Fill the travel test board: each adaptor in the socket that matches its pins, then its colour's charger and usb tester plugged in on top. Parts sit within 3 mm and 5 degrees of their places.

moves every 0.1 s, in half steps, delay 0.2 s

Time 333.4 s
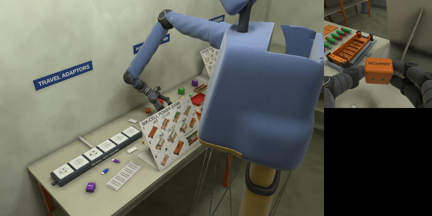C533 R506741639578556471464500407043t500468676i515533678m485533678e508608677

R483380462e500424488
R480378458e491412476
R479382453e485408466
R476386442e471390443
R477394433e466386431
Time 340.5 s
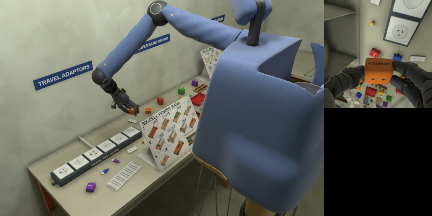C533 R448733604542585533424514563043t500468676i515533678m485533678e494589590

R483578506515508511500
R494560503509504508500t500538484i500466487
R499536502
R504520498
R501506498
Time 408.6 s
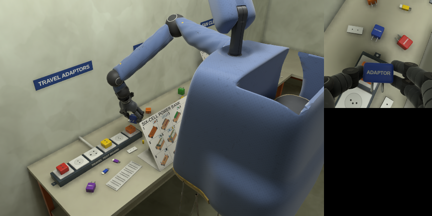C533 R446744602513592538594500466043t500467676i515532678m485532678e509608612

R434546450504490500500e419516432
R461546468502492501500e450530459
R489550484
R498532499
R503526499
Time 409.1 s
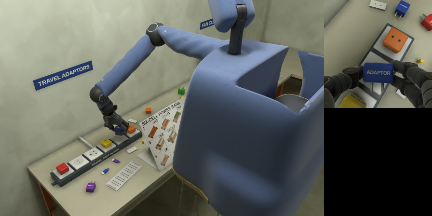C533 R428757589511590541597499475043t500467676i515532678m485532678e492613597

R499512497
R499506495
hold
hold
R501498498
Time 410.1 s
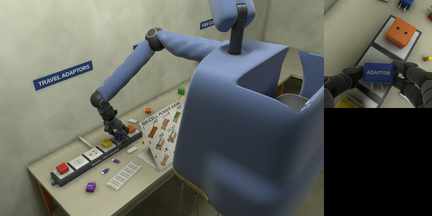C533 R428762589510591541597500475043t500467676i515532678m485532678e491617596

R499500497
R501504498
R501506498
R501496498
hold
R501498498
hold
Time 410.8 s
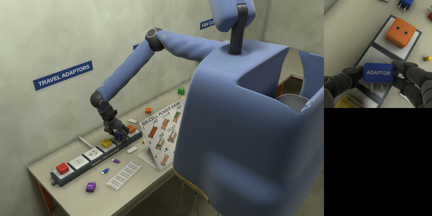C533 R428762589511591541597500475043t500467676i515532678m485532678e491617596

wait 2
Rt500524492i500480494m500480494
Rt500504499i500496499m500496499
Rt500499500i500501500m500501500
Rt500498500i500502500m500502500
Rt500497500i500503500m500503500
Rt500495500i500507500m500506500
Rt500492500i500507500m500507500
Rt500495500
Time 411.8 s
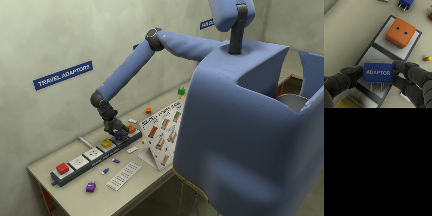C533 R428762589510591541597500475054t500461676i515538678m485537678e491617596

Rm500503500
Ri500501500
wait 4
R499478495t500498500i500502500m500502500
R499458490499502502500
R497444489495518509500
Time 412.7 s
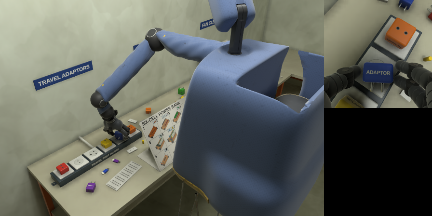C533 R428762589510591541597500475062t500457676i515541678m485541678e491616597

R501446491487538518500
R499454497477564528500
R502470501469582533500
R501478505464594530500e600536575
R501480505461598523500e602546567
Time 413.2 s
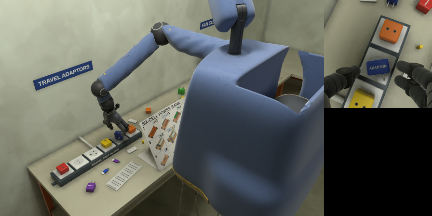C533 R428749587506597523578510438065t500456676i515543678m485543678e506614609

R501482503460596516500e595554556
R501484505457596510500e596562549
R501486505455596501500e584568538
R504486509452596495500e580570530
R504486509452594488500e568566522
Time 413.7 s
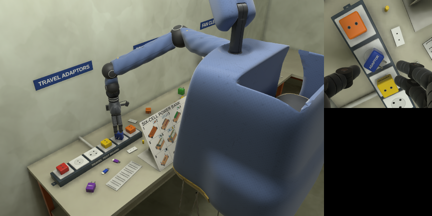C533 R428745588498599488509488401065t500456676i515543678m485543678e530626624

R506490510449592480500
R504488509449588472500
R503490511448584467500
R503492511444580460500e519554495
R505496512441576454500e510542492
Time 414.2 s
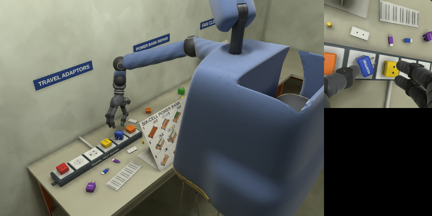C533 R428742591489587451431458441065t500456676i515543678m485543678e545643628

R505506512440572448500e492534490
R504518509443562448500e481534484
R502526504455546458500e474528485
R503530499472528469500
R500520496484514484500
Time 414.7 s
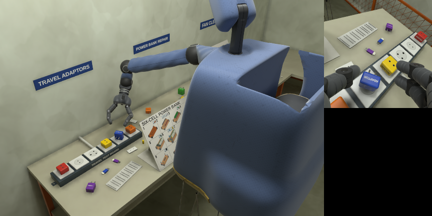C533 R429743594481560423402486513065t500456676i515543678m485543678e545652625

R500512496492508490500
R502504497
R502498497500500500500
hold
hold
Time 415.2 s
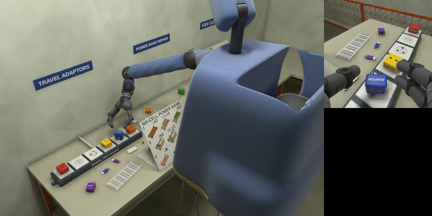C533 R429747594480554418403500524065t500456676i515543678m485543678e543656624

hold
R500516496t500502500i500498500m500498500e485514494
R502536497t500509499i500493499m500493499
R504544498t500503500i500497500m500497500
R503536499503500499500t500510499i500492499m500492499
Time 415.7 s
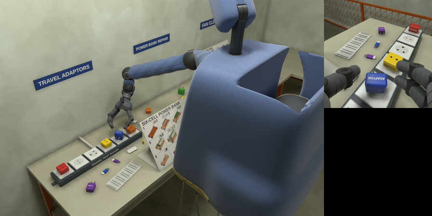C533 R429751594480554418403500524061t500458676i515541678m485541678e542658623

R503536495t500497501i500502501m500502501
R501530494
R500524496t500494501
R502516497i500502500
R502508497
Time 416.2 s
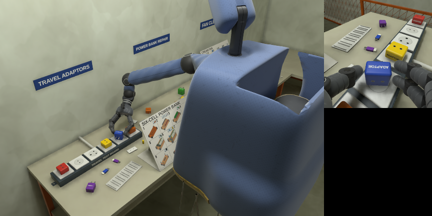C533 R429761594480555419403500524060t500458676i515540678m485540678e539662620

R502502497
R500500496
hold
hold
hold
hold
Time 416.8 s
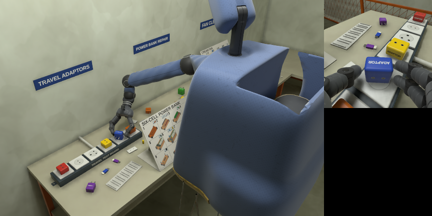C533 R430762594480555419403500524061t500458677i515541678m485540678e538663620

Rt500505500i500495500m500495500
hold
Rt500505500i500495500m500495500
Rt500505500i500495500m500495500
Rt500505500i500495500m500495500
Rt500505500i500495500m500495500
Rt500501500i500499500m500499500
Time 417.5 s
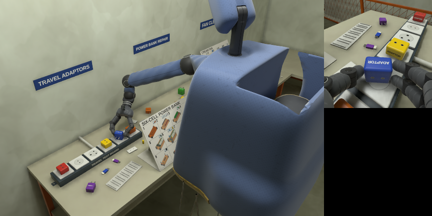C533 R430762594480555419403500524048t500464677i515534678m485534678e538663620

Rt500516496i500489497m500488497
Rt500530489i500477493m500477493
Rt500540482i500469489m500468489
Ri500469489m500468489
Rt500539483i500467489m500467488
Rt500538483i500467488
hold
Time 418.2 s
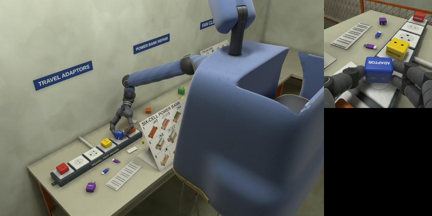C533 R430762594480555419403500524043t500468676i515533678m485533678e538663620

hold
R500476496
R497452494501498503500
R486434480509488519500
R471434462519476539500
R452450444528464558500e508464514
R437470430536454570500e488472505
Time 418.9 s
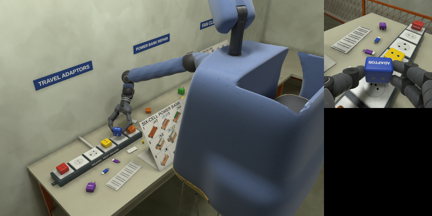C533 R426751591479557421402485515043t500468676i515533678m485533678e543658623

R436484428541448573500e479474500
R438492429544444575500e473474498
R441494435545442573500e470466496
R443496434546440571500e462464494
R442496436547436569500
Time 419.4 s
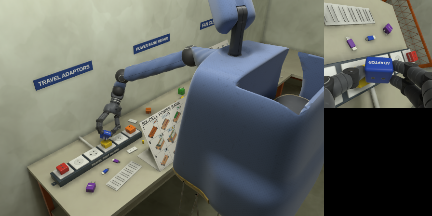C533 R410747573474568432437434458043t500468676i515533678m485533678e538649624

R442498436551434567500
R441498435551434563500
R441498435552432558500e432448474
R439498430554430555500e418444466
R438500429551432551500e411448457
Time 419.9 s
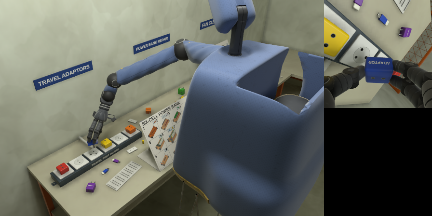C533 R393748555467579448525454415043t500468676i515533678m485533678e524637619

R436506428548438544500
R441512435540448535500
R460524453529464522500
R481532477515482511500
R493526491506494506500
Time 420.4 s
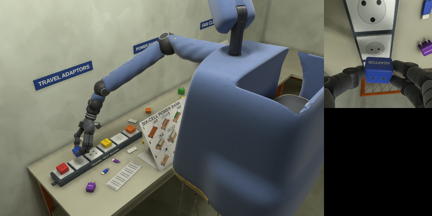C533 R380751541463583459570496428043t500468676i515533678m485533678e504627607

R500514496503498502500
R500504496
hold
hold
hold
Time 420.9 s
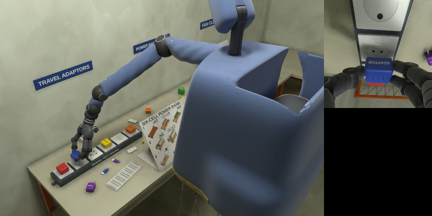C533 R379755540462584460572500431043t500468676i515533678m485533678e502629605

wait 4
R501498498
hold
hold
hold
R501500498
R502502501
R501504503
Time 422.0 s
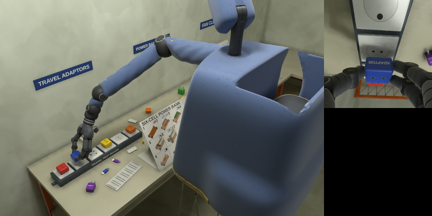C533 R379755540462584460572500431043t500468676i515533678m485533678e502629605

R501504503497500501500
R502504504
R501504505
R501504503
R501506498
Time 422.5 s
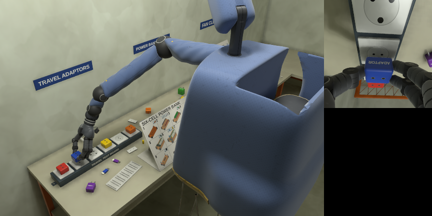C533 R379757541462583459572499431043t500468676i515533678m485533678e503631606

R499506497
R499508497
hold
R502502497
hold
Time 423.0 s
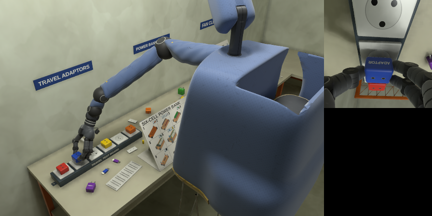C533 R379759542462583459572499431043t500468676i515533678m485533678e503633606

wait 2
R499504497
R499512497
R501518498
R502522497t500537484m500466487e495512493
R500524496
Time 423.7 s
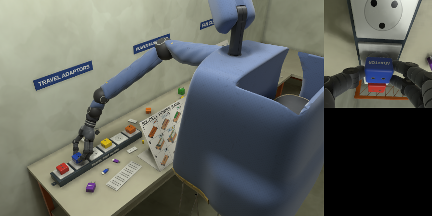C533 R379761542462583459572499431043t500468676i515533678m485533678e503634605

R501522498
R502526497
R502528497t500538483i500468489m500467489
hold
hold
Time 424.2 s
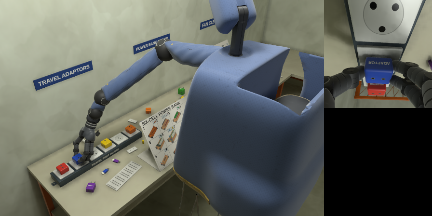C533 R379763542462583459572499431043t500468675i515533678m485533678e502635605

hold
R504510498t500529489i500475493m500475492
R504502498t500510497i500491498m500491498
R504500498t500499500i500501500m500501500
Rt500498500i500502500m500502500
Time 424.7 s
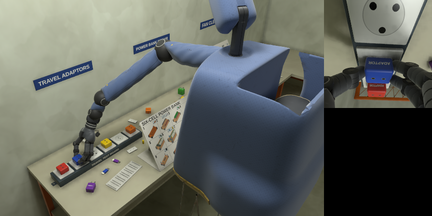C533 R379763542462583459572499431043t500468675i515533678m485533678e502635605

Rt500497500i500503500m500503500
Rt500497500i500504500m500504500
Rt500493500i500508500m500506500
Rt500493501i500508501
Ri500508501m500503500
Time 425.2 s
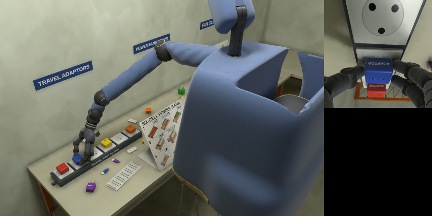C533 R380763542462583459572499431053t500462675i515537677m485539678e502635605

Ri500507501m500502500
R503484499t500497500i500508500m500502500
R508462507t500498500i500505500m500502500
R523444528503500499500i500499500
R543440549504500498500i500497500
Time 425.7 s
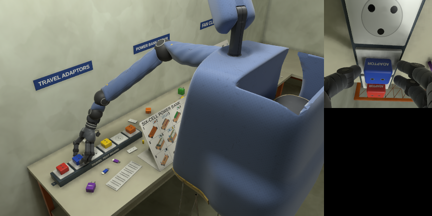C533 R380762542462583459572499431066t500456676i515546678m485542678e503633606

R560452572505500496500e550450541
R572474591507498495500i500498500e556452540
R578488601510498492500e553460536
R579494602511498490500
R580498600512498491500e550464529
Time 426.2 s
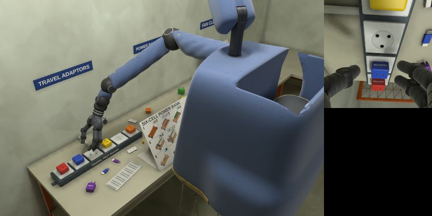C533 R394751560464586464572501431066t500455676i515544678m485543678e517619618

R580498600512498491500e548462526
R580496600513498489500e542462520
R579496599516498489500e550486525
R579496602516498489500e553494524
R581498603516498489500e545492517
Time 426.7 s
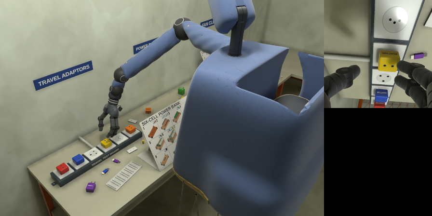C533 R417750591472593474573503432066t500455676i515544678m485543678e532610625

R580500600517496487500e544502516
R579498599517496487500e542502515
R579496602517498487500
R580498600518498485500e533498510
R578496601518498485500e533506510
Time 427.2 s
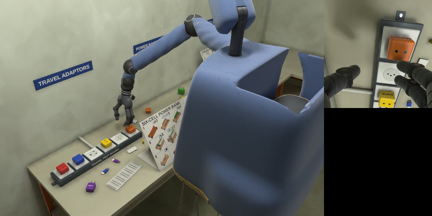C533 R436751617481597486575505434066t500455676i515544678m485543678e546608631

R578498601518496485500
R578496604518496485500e525506508
R580498600519498483500e525512508
R582500601519498483500e522508506
R579498599518498485500e528518507
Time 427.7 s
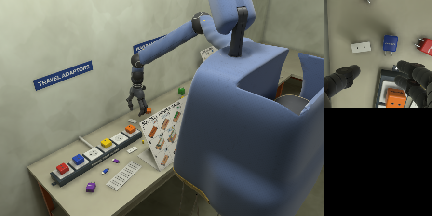C533 R457751645493600500578505437066t500455676i515544678m485543678e556608634

R578496601518498485500e522522506
R580498600518498485500e514512504
R578498601518496485500e520526505
R578496601518496485500e533550508
R580500600518498485500e525544505
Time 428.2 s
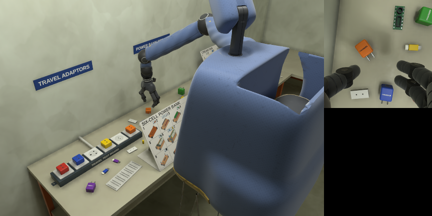C533 R478751673505599515580505440066t500455676i515544678m485543678e564611636

R581500603518498485500
R578496601517498487500
R576496600516498489500
R579498599516498489500
R579498602514498488500
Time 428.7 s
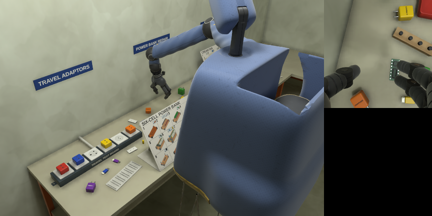C533 R501751704517594530582503442066t500455676i515544678m485543678e571616637

R578496601514498488500
R578498601513498489500e514560499
R578500601513498489500e511562497
R584504602512498491500e493546496
R570502594511498493500e478542494
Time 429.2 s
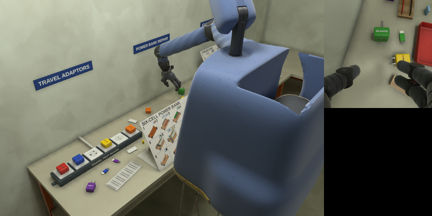C533 R520751729525589539583501444066t500455676i515544678m485543678e574624638

R562508580510498494500e482560494
R541520552507498495500
R523530525
R503526506
R500514500
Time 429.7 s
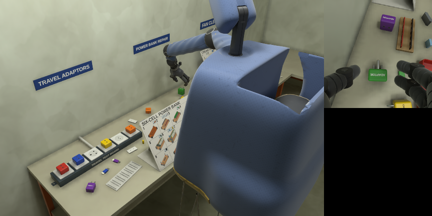C533 R535756750530585544583499445066t500455676i515544678m485543678e572633636

R500504496
hold
hold
hold
hold
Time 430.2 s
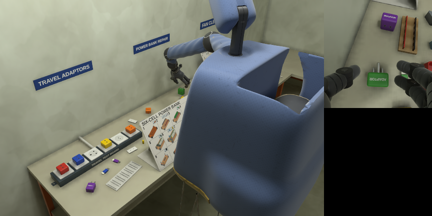C533 R536759751530584545583500445066t500455676i515544678m485543678e571635636

hold
hold
R500492496
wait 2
R501496494
hold
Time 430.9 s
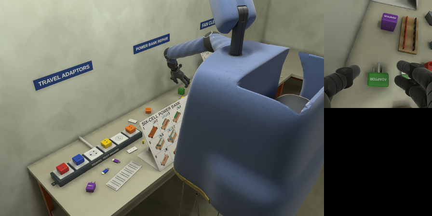C533 R536759751530584545583500445066t500455676i515544678m485543678e571635636

R500496496503500499500t500501500i500498500m500498500
R498508492510500494500t500503500i500497500
R494524483522498485500t500501500i500499500m500499500
R490534478530498480500t500505499i500496499m500496499
R487534479534498478500t500501500i500499500m500499500
R489532480534498478500e444572477
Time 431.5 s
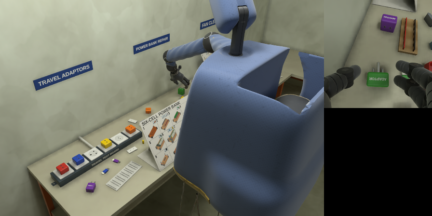C533 R535763749535577554584500446063t500457676i515542678m485542678e569638635

R490532478532498477500e445584470
R496528484523500484500
R497526489t500499500
R503516495
R500510496
